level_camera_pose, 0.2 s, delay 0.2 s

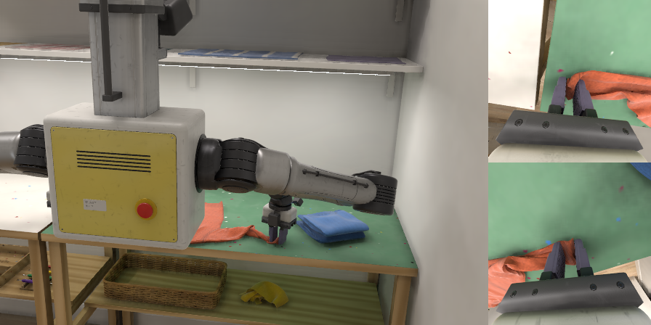R 124 662 1388, -1 100 1, 87 1 -49, 20. L -569 662 1490, 1 100 0, 100 -1 -3, 16. Base. Camera 1456, 1 29 96, 100 -3 0
R531665597499600501587501451020 L358666622501600500600499497016 B500500500

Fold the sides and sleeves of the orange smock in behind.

R532666597500600500587500451008 L357666622500600500600500497008
